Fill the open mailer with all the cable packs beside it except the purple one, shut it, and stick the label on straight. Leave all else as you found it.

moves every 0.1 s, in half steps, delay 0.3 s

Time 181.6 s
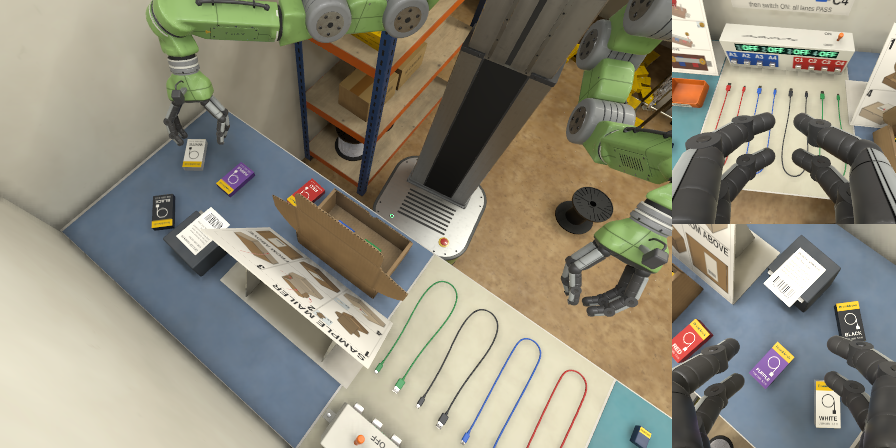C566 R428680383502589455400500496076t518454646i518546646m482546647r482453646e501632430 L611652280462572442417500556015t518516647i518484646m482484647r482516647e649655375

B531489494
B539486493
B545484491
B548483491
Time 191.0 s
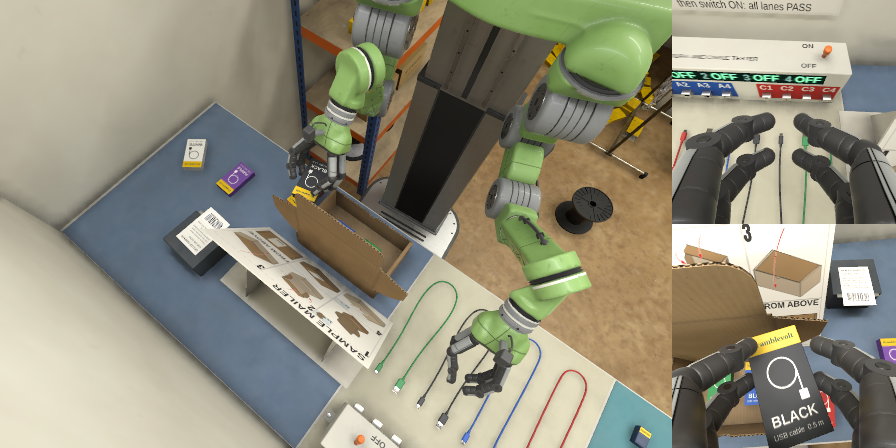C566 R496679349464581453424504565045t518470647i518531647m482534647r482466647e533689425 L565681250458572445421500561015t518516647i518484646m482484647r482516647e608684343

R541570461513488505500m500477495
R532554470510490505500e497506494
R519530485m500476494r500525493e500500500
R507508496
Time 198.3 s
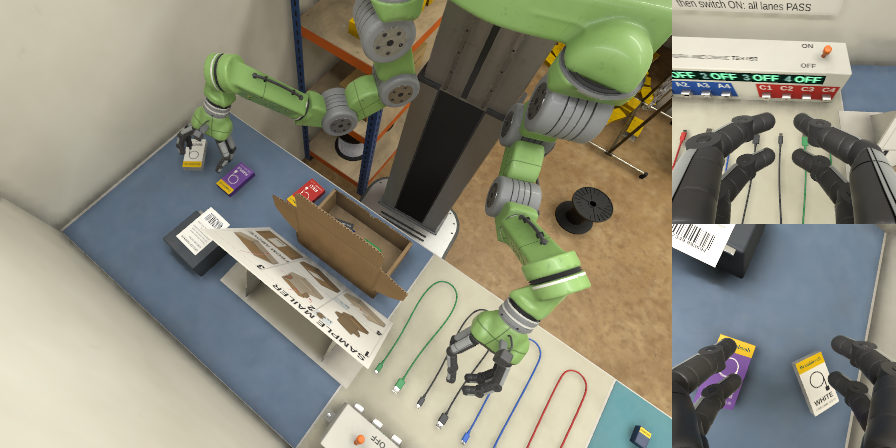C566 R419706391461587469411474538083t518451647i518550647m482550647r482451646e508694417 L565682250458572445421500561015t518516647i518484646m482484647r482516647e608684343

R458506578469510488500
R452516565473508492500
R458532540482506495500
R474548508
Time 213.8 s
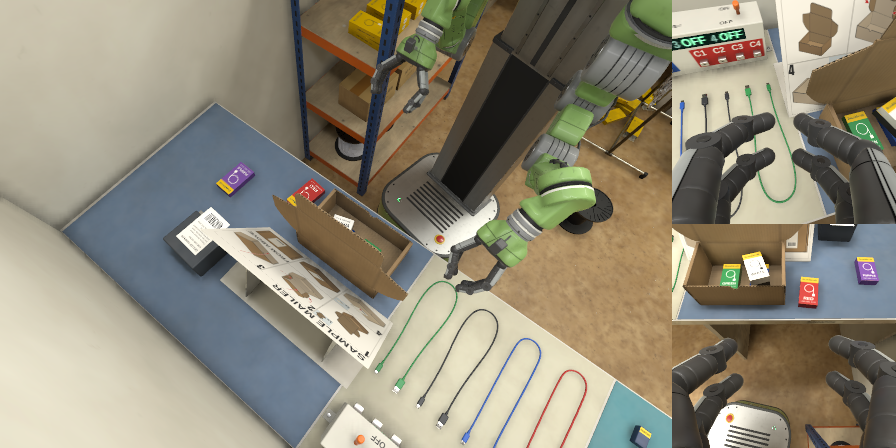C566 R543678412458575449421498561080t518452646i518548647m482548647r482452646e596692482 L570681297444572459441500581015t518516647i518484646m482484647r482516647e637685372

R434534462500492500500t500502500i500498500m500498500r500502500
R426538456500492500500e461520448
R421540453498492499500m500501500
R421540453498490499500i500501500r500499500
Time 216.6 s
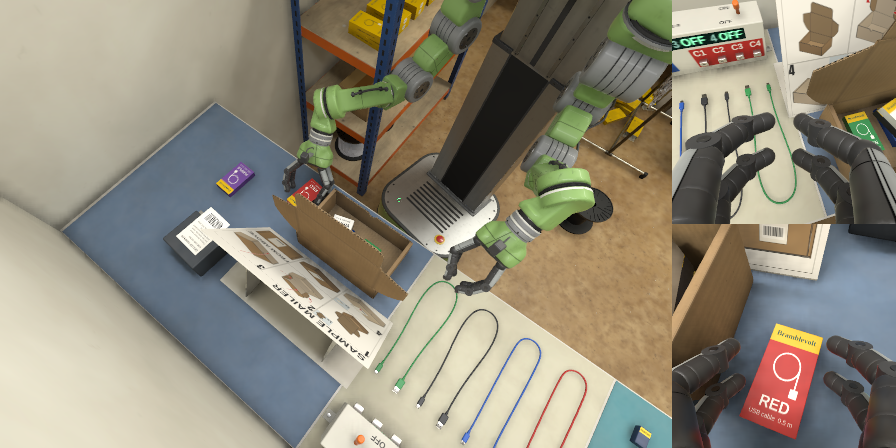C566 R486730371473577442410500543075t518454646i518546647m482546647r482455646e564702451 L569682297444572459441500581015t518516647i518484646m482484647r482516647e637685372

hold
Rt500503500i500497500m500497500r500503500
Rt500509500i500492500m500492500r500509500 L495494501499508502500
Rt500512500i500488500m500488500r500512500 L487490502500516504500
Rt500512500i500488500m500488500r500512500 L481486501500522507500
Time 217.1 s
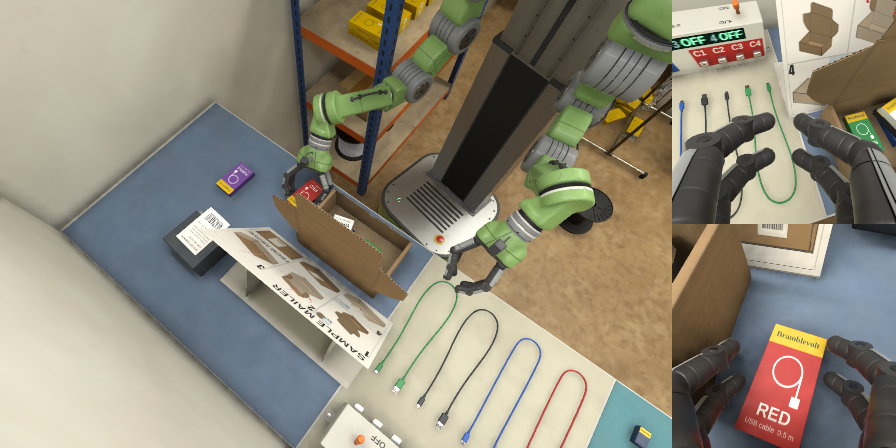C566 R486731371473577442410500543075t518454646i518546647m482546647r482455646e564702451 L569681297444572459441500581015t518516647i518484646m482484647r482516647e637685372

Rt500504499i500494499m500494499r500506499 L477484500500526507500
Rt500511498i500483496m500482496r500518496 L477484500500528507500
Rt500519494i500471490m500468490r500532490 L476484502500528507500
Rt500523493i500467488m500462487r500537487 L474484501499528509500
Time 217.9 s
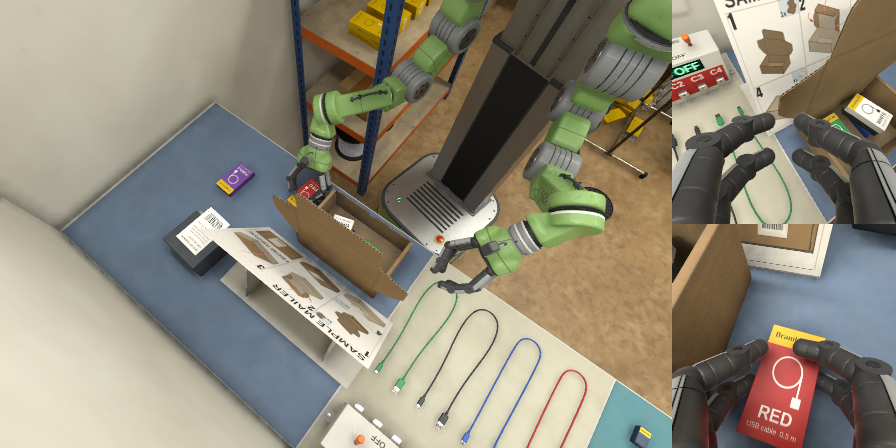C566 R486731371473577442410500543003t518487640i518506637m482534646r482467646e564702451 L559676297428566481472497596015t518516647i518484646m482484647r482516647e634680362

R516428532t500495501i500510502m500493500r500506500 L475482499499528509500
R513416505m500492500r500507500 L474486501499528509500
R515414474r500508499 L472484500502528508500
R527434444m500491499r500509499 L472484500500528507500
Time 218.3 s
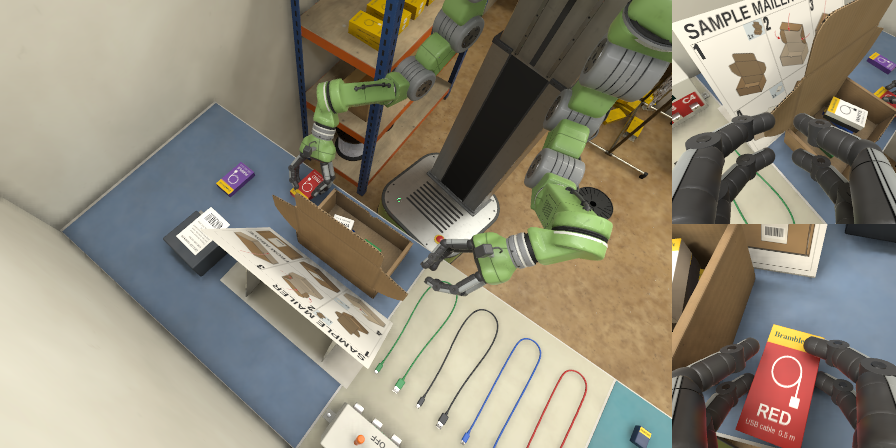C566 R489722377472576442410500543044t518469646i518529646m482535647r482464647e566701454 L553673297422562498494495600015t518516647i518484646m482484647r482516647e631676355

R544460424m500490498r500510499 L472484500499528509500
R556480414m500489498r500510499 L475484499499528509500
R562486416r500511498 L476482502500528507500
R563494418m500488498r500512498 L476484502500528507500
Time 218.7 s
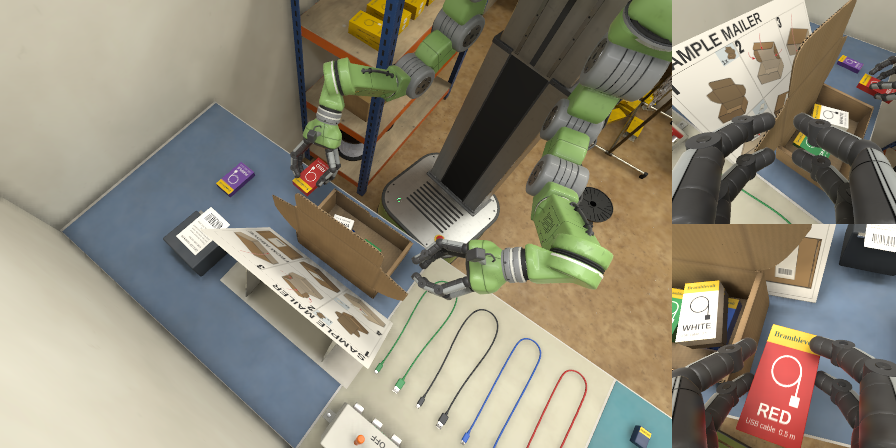C566 R494707369473577442410500543045t518469646i518530646m482535648r482465647e563696448 L547670298420558516516495599015t518516647i518484646m482484647r482516647e627670347

R564494417r500513498 L474484501499528509500
R563498418m500487497r500513498 L471482502499528509500
R563496418m500486497r500514497 L471484502500526507500
R563496418 L474484501500526507500
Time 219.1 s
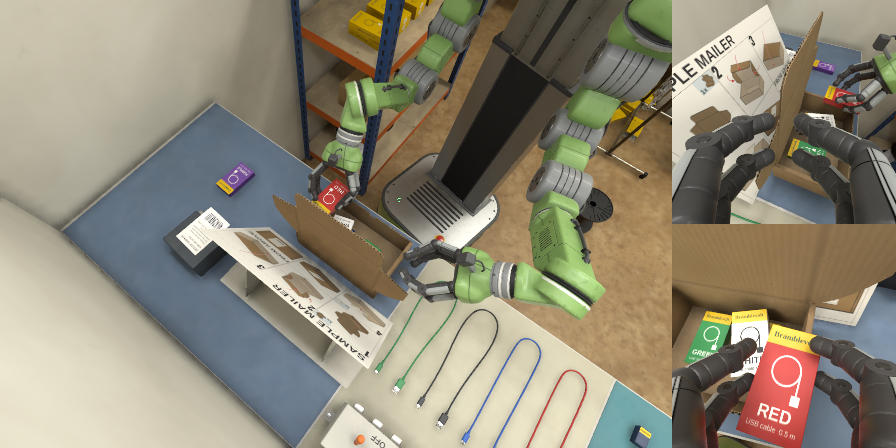C566 R507705350473577442410500543045t518469646i518530646m482535647r482465647e566693439 L541666298422553534537496593015t518516647i518484646m482484647r482516647e622663339

R561496422m500485497r500515497 L476484502499524506500
R551496439r500516497 L482486503499518506500
R538494457m500484496 L488492505500512504500
R521496480m500483496r500517496 L494494506
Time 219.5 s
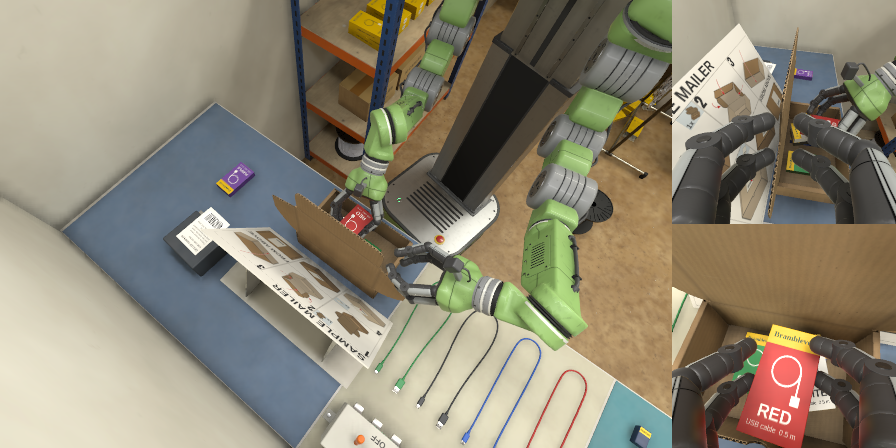C566 R521704332473577442410500543045t518469646i518530646m482534647r482466647e568690429 L535663298428548550556498583015t518516647i518484646m482484647r482516647e616653331

hold
Rm500482495r500518496
R498498503r500518496
Rm500481495r500519496
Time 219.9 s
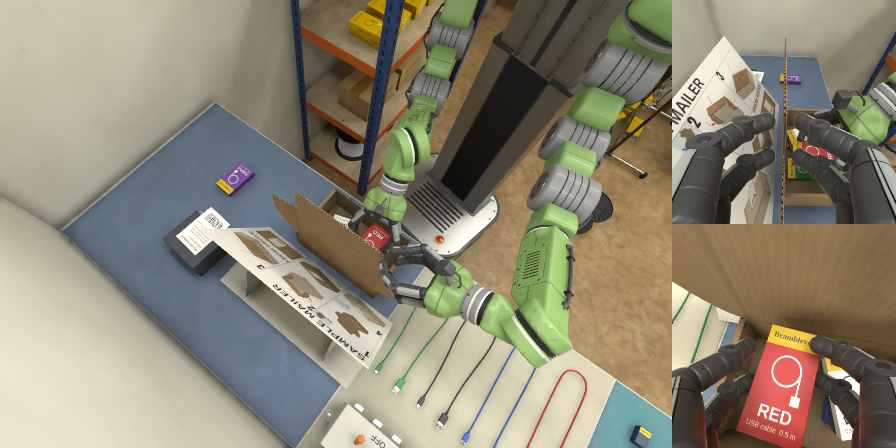C566 R527704323473577442410500543045t518469646i518530646m482534647r482466647e570688425 L533662298431547555562500578015t518516647i518484646m482484647r482516647e614650329

Rm500480495
R501498503r500520495
Rm500479495
Rr500521495
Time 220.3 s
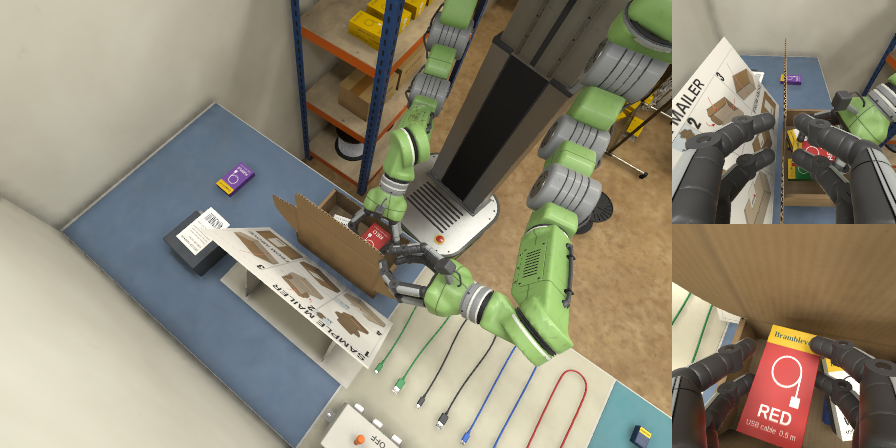C566 R527704323473577442410500543045t518469646i518530646m482534647r482466647e570688425 L533662298431547555562500578015t518516647i518484646m482484647r482516647e614650329

Rm500478495r500521495e496522491
Rr500522495e496522491
Rm500477494
Rm500476494
Rr500523494
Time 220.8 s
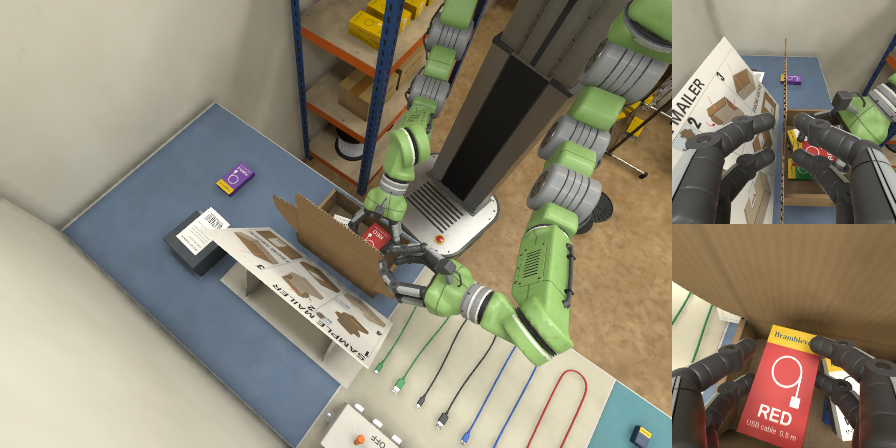C566 R527704323473577442410500543045t518469646i518530646m482534647r482466647e570689425 L533662298431547555562500579015t518516647i518484646m482484647r482516647e614650329

R499510502500498500500m500475494
R493534500500492500500r500524494
R489556499500490500500m500474494 L500498504
R491566499500492500500r500525493
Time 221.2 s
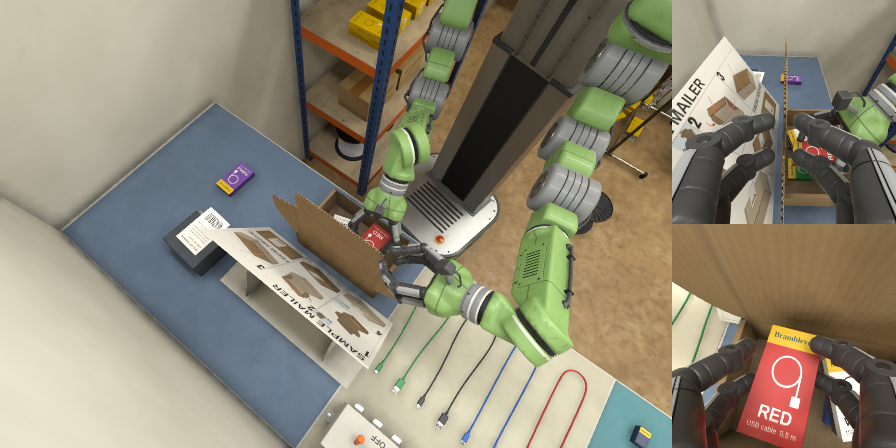C566 R527705323473577442409500542045t518469646i518530646m482534647r482466647e569690424 L533662298431547555562500579015t518516647i518484646m482484647r482516647e614650329

R493564500497494501500m500473493
R499552502r500526493
R501538503
R502530504500500500500m500472492r500527493
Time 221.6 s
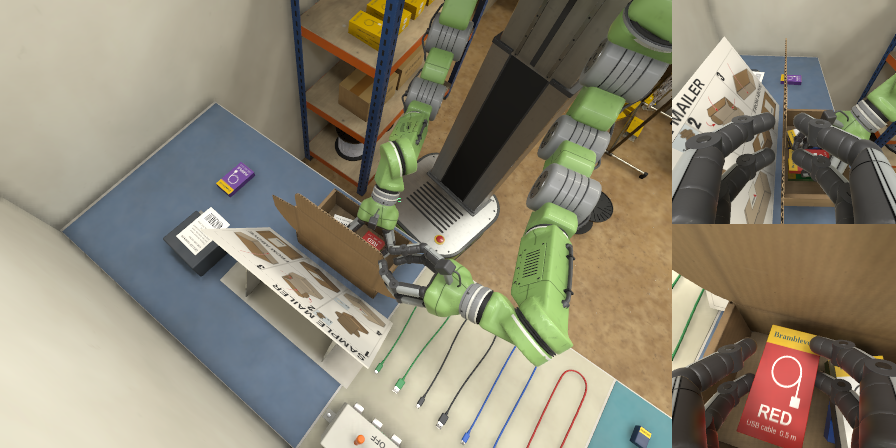C566 R525718322477577440407500536045t518469646i518530646m482534647r482466647e569694427 L533662298431547555562500579015t518516647i518484646m482484647r482516647e614650329

R501520503
R501510503m500471492
Rr500528492
Rm500470491
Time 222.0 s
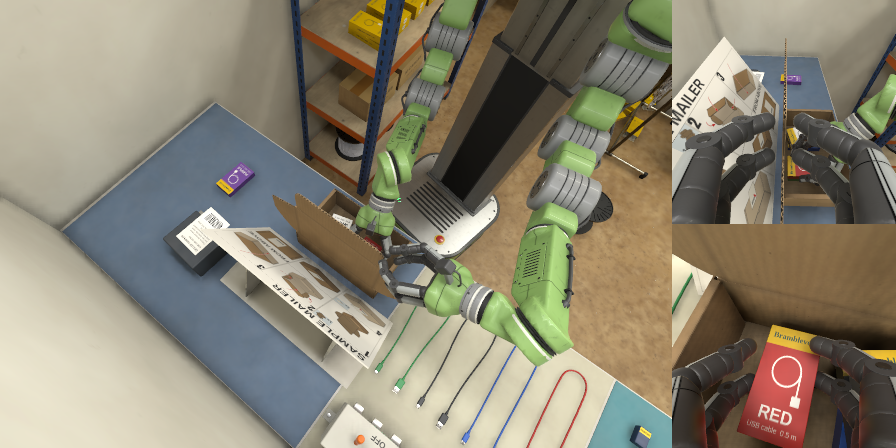C566 R525725322477577440407500536045t518469646i518530646m482534647r482466647e569696429 L533662298431547555562500579015t518516647i518484646m482484647r482516647e614650329

Rr500529492
L493504508
R501504503m500469491 L479514520
Rr500530491 L467520529
Rm500468490 L464522530497500501500
Rr500531491 L470518524493500505500
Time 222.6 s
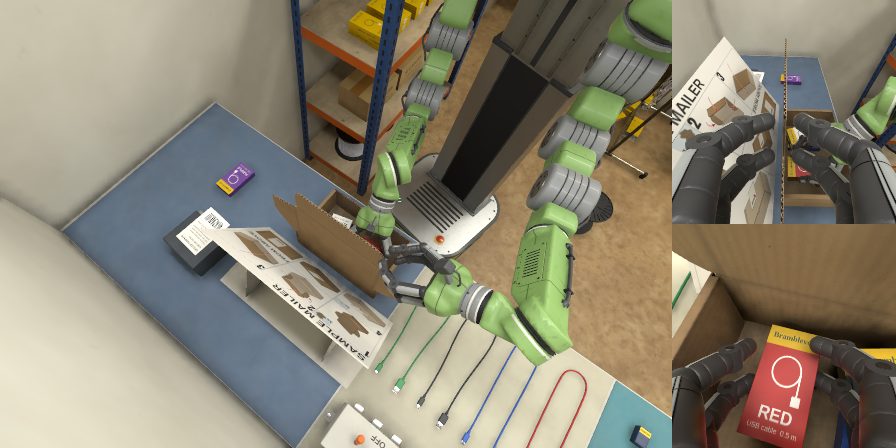C566 R525725322477576440407500536045t518469646i518530646m482534647r482467647e569696429 L532662299431547555562500579015t518516647i518484646m482484647r482516647e613651330

L485510514483500513500
R501504503m500467489 L498502508475500520500
Rr500532491 L501500505471500523500
L503500506471500523500
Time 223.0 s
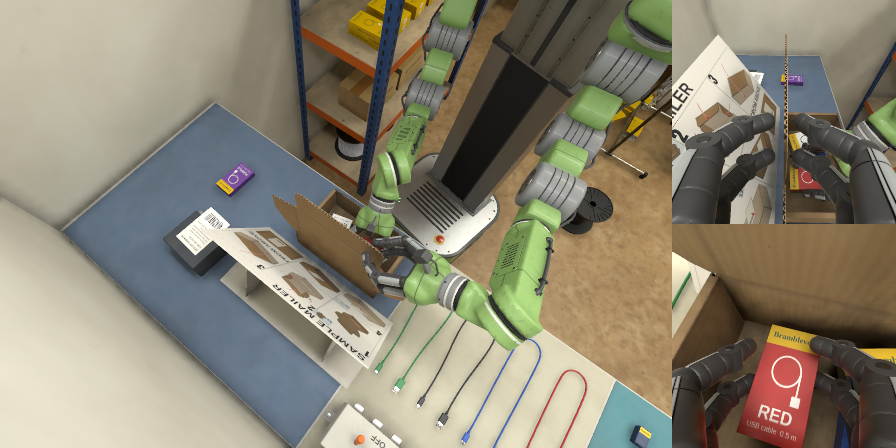C566 R525725322477576440407500536045t518469646i518530646m482533647r482467647e570696429 L525667304429547553562505578015t518516647i518484646m482484647r482516647e611657334

Rm500466489 L505498507470500524500
Rr500533490 L506500510470500524500
L508502514470500524500
Rm500465488r500534490 L510502515472502525500
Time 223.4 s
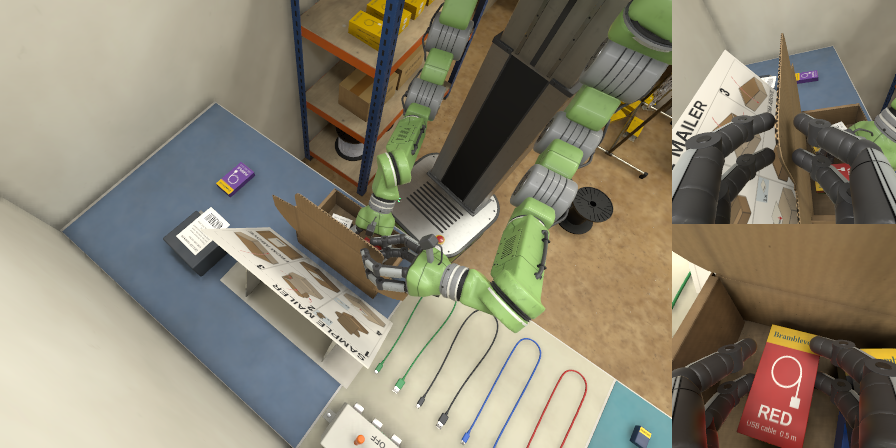C566 R525725322477576440407500536045t518469646i518530646m482533647r482467647e569696429 L525667305422545543559532574015t518516647i518484646m482484647r482516647e615667339

L510504515470502524500
L510506515470500524500
Rm500464487r500534489 L510508515471500523500i500504499
Rr500535489 L508510514470502524500i500506499
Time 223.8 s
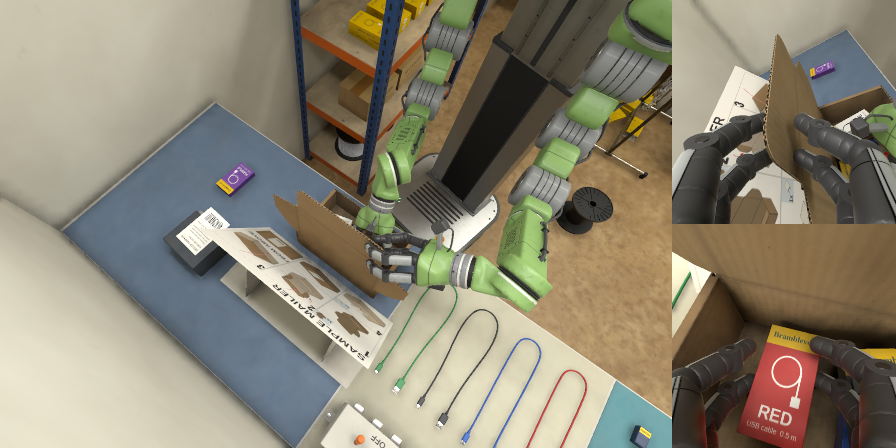C566 R525725322477576440407500536045t518469646i518530646m482533647r482467647e569696429 L526667306415539535552555566018t518516647i518482647m482484647r482517647e618675344

L506512513470502524500i500507498r500496499
Rm500463487 L506512513470500524500i500509498
Rr500536489 L506514513470500524500i500511497r500495499
L505516512470502524500i500512497r500494499
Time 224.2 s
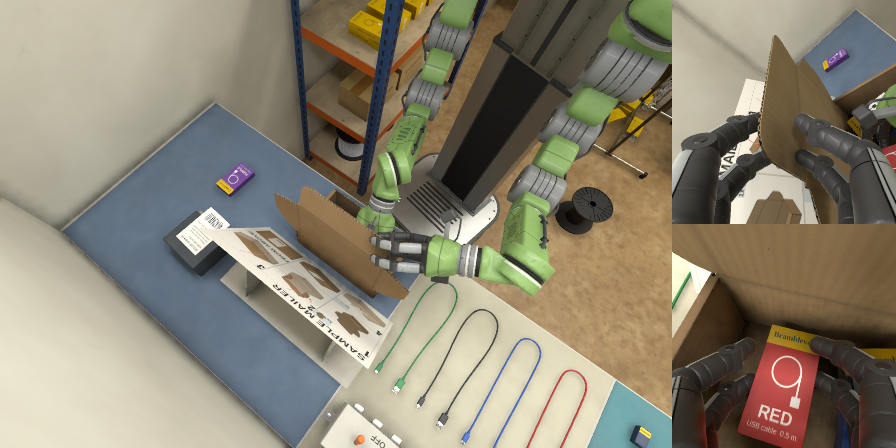C566 R525725322477576440407500536045t518469646i518530646m482533647r482467647e569696429 L528668309409531527540576551021t518516647i518479648m482484647r482519647e623684350

Rm500462486 L505518512468502523500i500513496
Rr500537488 L504520509468500523500i500515496r500494499
L502520508468500523500i500516495r500494499
Rm500461485 L502522508470500524500i500517494r500494498
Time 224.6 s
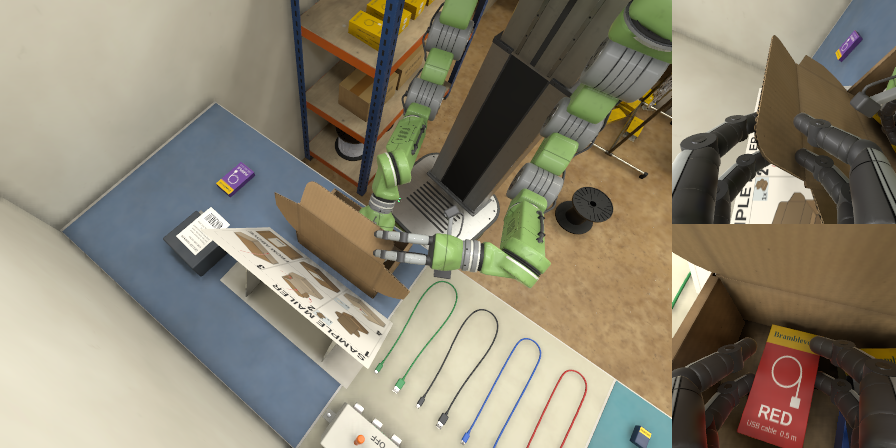C566 R525725322477576440407500536045t518469646i518530646m482533647r482467647e569696429 L530670311404519521525591532022t518516647i518478648m482484647r482518647e627692357

L503522506470502524500i500517494
L501522505468502523500i500517494
Rr500538487 L500520504468500523500
L501522503470500524500i500516495
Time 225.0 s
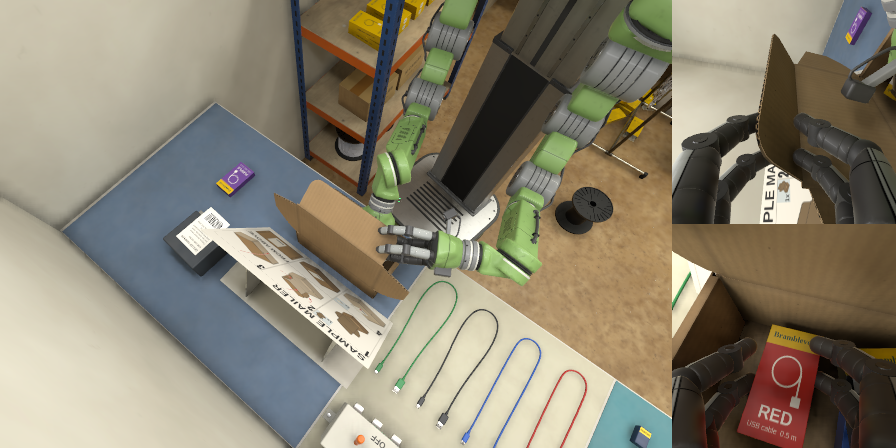C566 R525725322477576440407500536045t518469646i518530646m482533647r482467647e569696429 L531673313402506518508599510020t518516647i518480648m482484647r482516647e631698362

L501522503470500524500i500514495
L499520502471500523500r500496499
L500518500472500521500i500512495
L500516500477500519500i500511495
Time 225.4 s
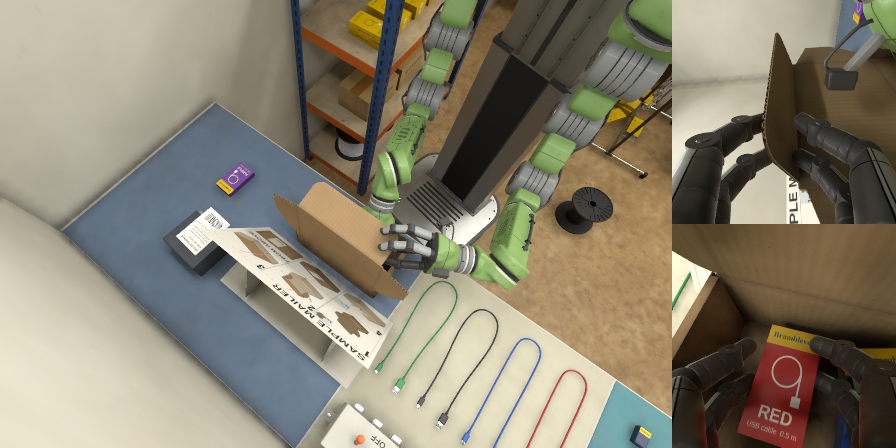C566 R525725322477576440407500536045t518469646i518530646m482533647r482467647e569696429 L532676314402492519490599487015t518516647i518484646m482484647r482515646e633702365

L500512500484500512500i500510496r500497499
Rr500538486 L500504500494502503500i500509496
L500496500507502495500
L500490500517500487500i500508497
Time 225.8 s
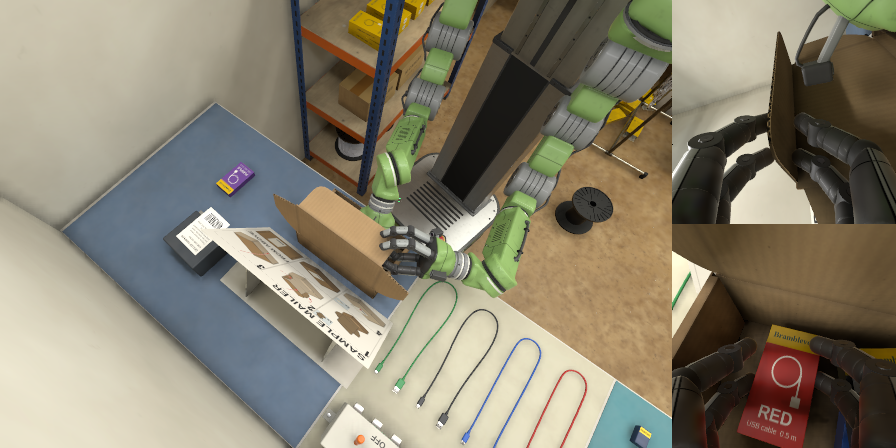C566 R525725322477576440407500536045t518469646i518530646m482533647r482467647e569696429 L532679314404481521475591468013t518516647i518487646m482484647r482515646e633704365

L501486503525500480500i500507498
L501484503529500477500i500505498r500498500
L500482500530500476500
L498482499528500475500i500503499
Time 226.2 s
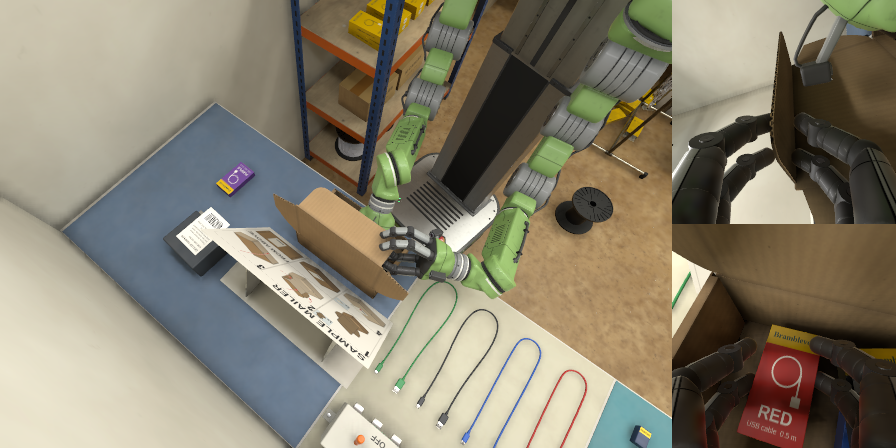C566 R525725322477576440407500536045t518469646i518530646m482533647r482467647e569696429 L532679314404483521477593472012t518516647i518488645m482484647r482515646e633704365

L497482498527500476500r500498499
L497482498529500477500i500502499
Rr500539485 L497482498530500476500i500501499
L498482496530500476500
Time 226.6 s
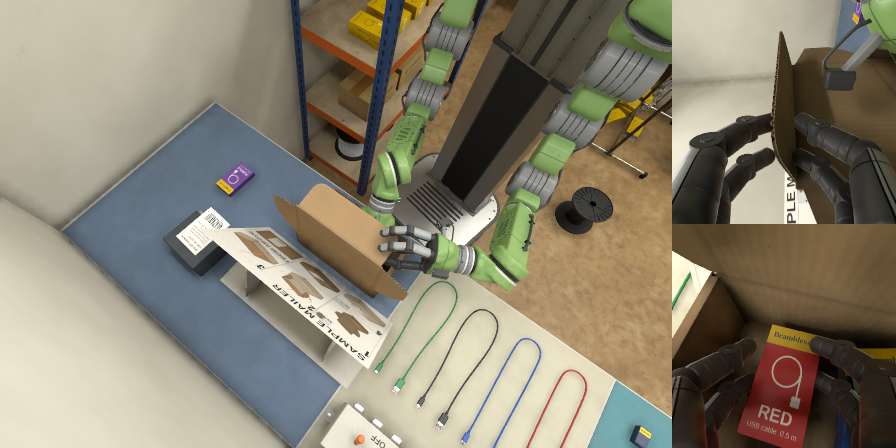C566 R525725322477576440407500536045t518469646i518530646m482533647r482467647e569696429 L531676313402498518497600496011t518516647i518488645m482484647r482516647e632701364

L497482494529500477500i500500499
L500482493529500477500i500499500
L506486494530500476500
L511488497526500478500i500499501
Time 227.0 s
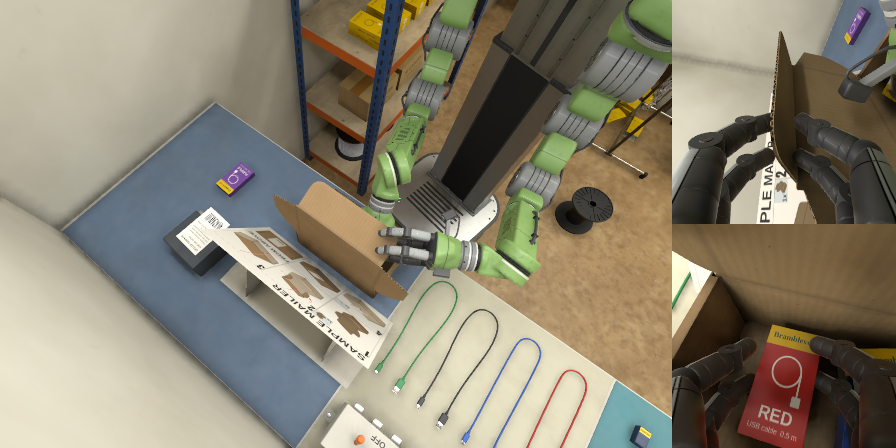C566 R525726322477576440407500536045t518469646i518530646m482533647r482467647e569696429 L531673312402510519513598516012t518516647i518487645m482484647r482516647e630697361

L513492498523502481500i500498501
L510494499515502486500r500501500
L504496500507500492500
Lr500502501
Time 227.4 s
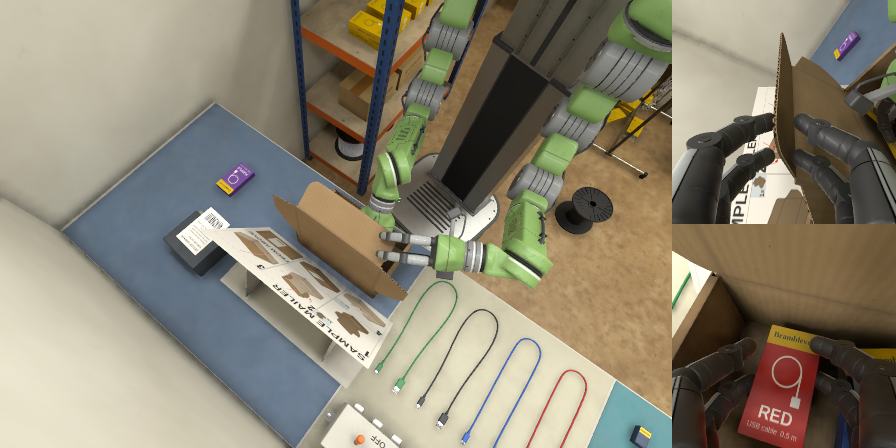C566 R525726322477576440407500536045t518469646i518530646m482533647r482467646e569696429 L532671311405522522529588537013t518516647i518486645m482484647r482515646e628691356

L501500503500500500500
hold
Rt500494500i500506500m500466488r500533488 L510496499504500498500t500505499i500495500m500495500r500504500
Rt500489500i500512500m500472490r500527490 L529488494512500491500t500508500i500491501m500492500r500508500
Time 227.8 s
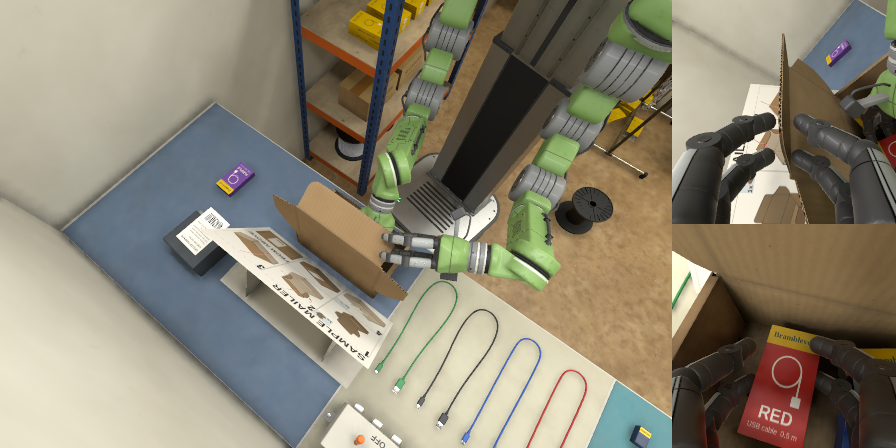C566 R525726322477576440407500536045t518469646i518530646m482533647r482467646e569696429 L533670310407526524535583543015t518516647i518485646m482484647r482516646e627689354

Rt500484500i500517500m500479494r500521494 L538484485516496484500
Rt500486500i500515500m500483495r500516496 L534490480519492479500i500495500
Rm500486497r500513497 L522500478518490476500t500502500
Rm500489497r500510498 L510508478515488474500
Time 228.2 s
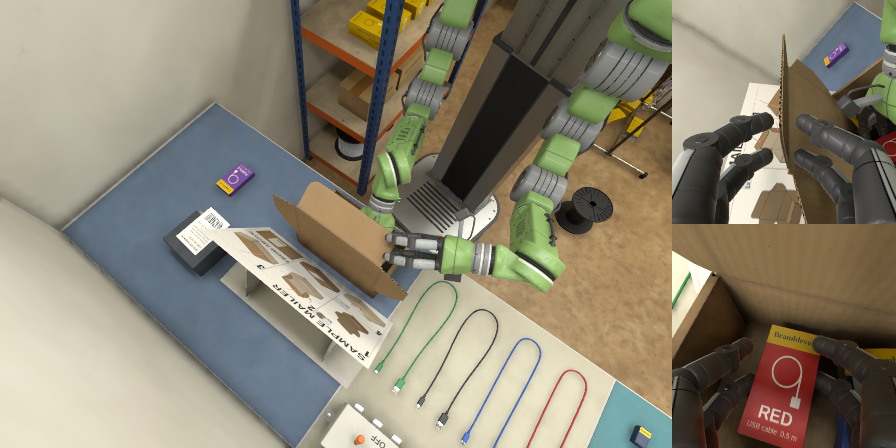C566 R525726322477576440407500536054t518464646i518535646m482533647r482467646e569696429 L536669309407528525537580547022t518519647i518481646m482481647r482519647e628688353

Rm500491498r500507499 L504512477514484471500
Rm500494499r500504500 L503512479514484471500
Rm500497500r500501500 L502512480513484473500
Rm500500501r500499500 L500514479512484475500
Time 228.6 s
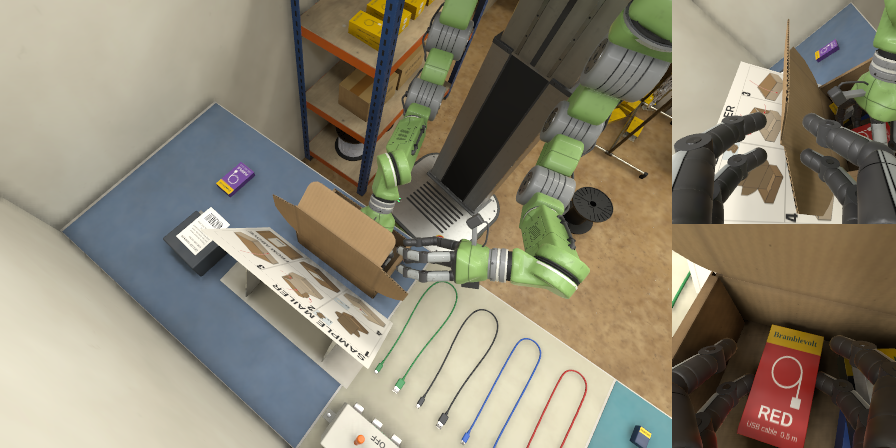C566 R525726322477576440407500536082t518451646i518549646m482534646r482466646e569696429 L541670304411540523546566560031t518524647i518477646m482476647r482524647e628683349

R500494504m500503501r500496501 L501514478511484472500
R501474503m500506501r500494501 L501514478511484472500
R502452504m500508500r500492501 L501514478513484473500e481472480
R506442510m500511500r500490500e498490492 L500512479513484473500e477472480
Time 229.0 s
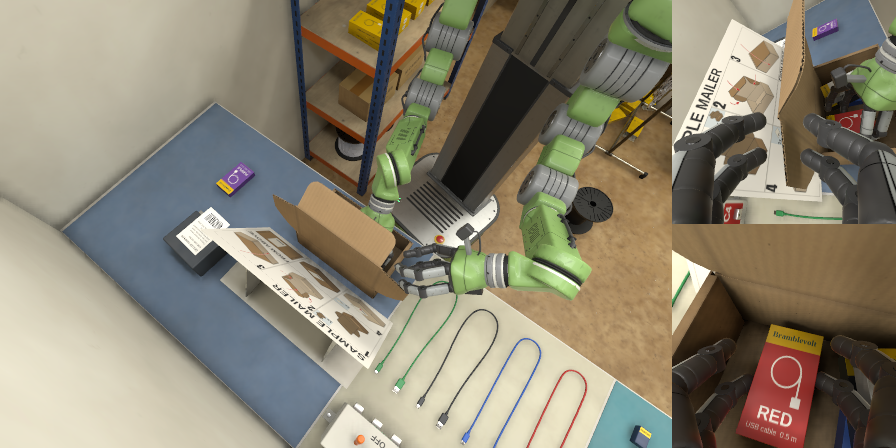C566 R525726322477577440407500536083t518450646i518549646m482535646r482464646e569696429 L542674298420557518550547573032t518524647i518476646m482476647r482524647e624675345

R508444514m500510500r500491500e500492493 L501510482509486475500
R510452515e500492493 L501510487508488482500
R507462511e499492495 L502504492504492489500
R503482506 L501502498501496494500
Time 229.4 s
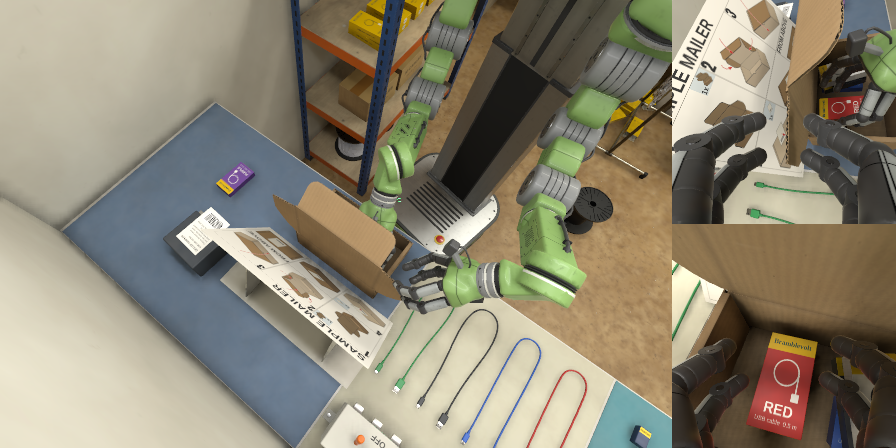C566 R526716323477576440407500536083t518450646i518549646m482544647r482455647e569695428 L542678292431571516549529582032t518524647i518476646m482476647r482524647e620669341

hold
hold
hold
hold
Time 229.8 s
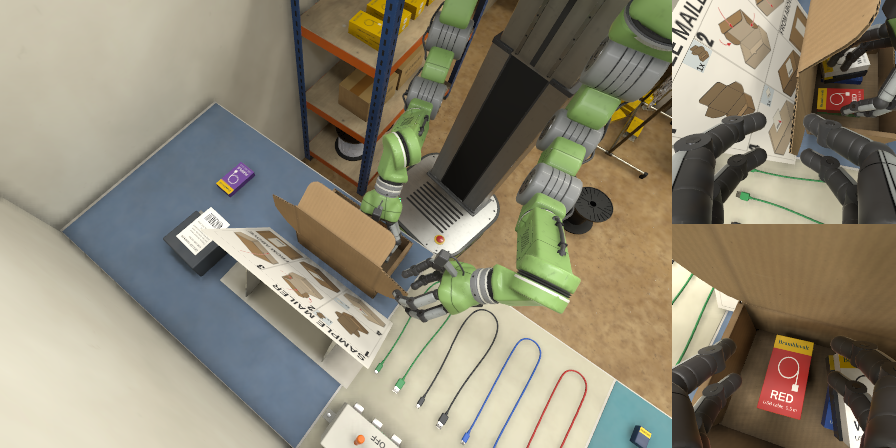C566 R527710325477576440407500536083t518450646i518549646m482549647r482451647e569694427 L543679290436576515547522586032t518524647i518476646m482476647r482524647e618666340

R486484517499490502500t500504500i500497500m500499499r500501499
R469468530500478504500t500509500i500492500m500493499r500507499
R457456540499470506500t500513500i500488500m500488500r500511500
R449452545499468506500i500488500m500487500r500512500
R446448545500466507500t500509500i500488500m500488500r500512500
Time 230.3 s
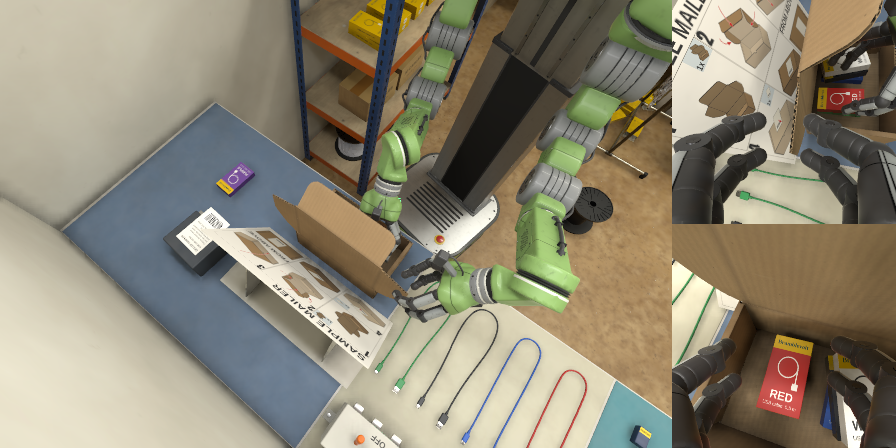C566 R526709326478576439406500534082t518451646i518549646m482549647r482451647e568694428 L543679290436576515546523586032t518524647i518476646m482476647r482524647e618666340

R446448545500464507500t500511500i500488500m500488500r500512500
R448450546500464507500t500511500i500488500m500488500r500512500
R447450544499466506500t500503500i500496500m500496500r500504500
R447452541499466506500t500512497i500482496m500482496r500518496
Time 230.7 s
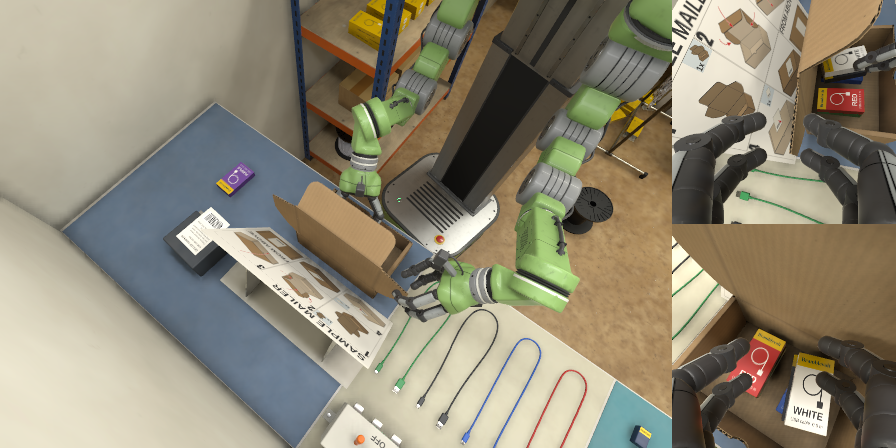C566 R514698335491575435400494507053t518465647i518535646m482535646r482465646e558689431 L542679290436576515547523586032t518524647i518476646m482476647r482524647e618666340

R444454537500466507500t500503500i500497500m500497500r500503500
R440458532500466507500t500508498i500489497m500489497r500511497
R438464527499466506500t500498502i500505502m500505502r500496502
R434472518499466506500t500498501
